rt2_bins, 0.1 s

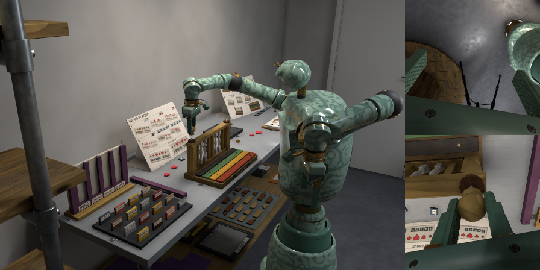R 580 -64 259, 1 -1 -100, 35 94 0, 31. L 175 564 275, 0 1 -100, 0 -100 -1, 110. Base. Camera 484 1562 839, 2 -94 -35, -100 -3 0

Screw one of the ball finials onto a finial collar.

0 128 128 124 129 128 128 199 128 128 128 128 128 128 0 128 128 128
